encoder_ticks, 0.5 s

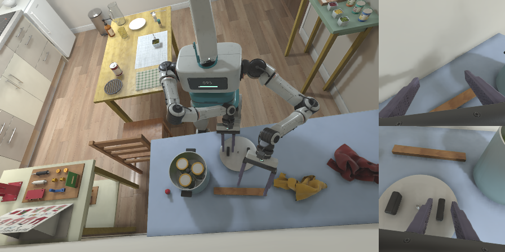R joints 94 -17 -114 104 -125 85 127, 382 114 68, 61 2 -79, 3 -100 0, 44. L joints 56 55 -47 111 -129 66 32, 615 236 220, 73 -22 -64, -28 -96 1, 108. Torso joints 364. Base. Camera 784 147 1161, -44 -23 -87, -15 97 -19
3123,1858,750,3230,629,3020,3493,44,2683,2671,1513,3310,586,2794,2412,108,364,0,0,2048

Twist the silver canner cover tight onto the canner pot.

3030,1868,736,3200,549,3044,3473,44,2682,2671,1513,3310,585,2792,2412,108,365,0,0,2048
